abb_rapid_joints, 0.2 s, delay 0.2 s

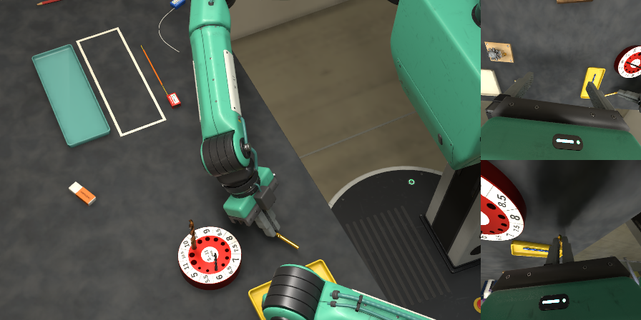R joints 92 17 -103 95 -63 60 -61, 494 83 49, -31 39 -87, -78 -63 -1, 6. L joints 105 60 -94 98 99 -97 39, 585 372 199, 0 0 -100, 0 -100 0, 110. Torso joints 546. Camera 785 727 1340, -19 -53 -83, -94 34 0
T_ROB_R: MoveAbsJ [92.0,16.9,-103.5,95.0,-62.9,59.6,-61.4], vmax, fine, tool0;
T_ROB_R: g_MoveTo 6.3;
T_ROB_L: MoveAbsJ [104.8,59.7,-94.4,98.2,98.5,-97.2,38.8], vmax, fine, tool0;
T_ROB_L: g_MoveTo 110.0;
Set_torso [546.1];

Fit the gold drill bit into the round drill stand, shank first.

T_ROB_R: MoveAbsJ [98.9,11.5,-105.4,94.2,-67.2,67.5,-63.3], vmax, fine, tool0;
T_ROB_R: g_MoveTo 0.0;
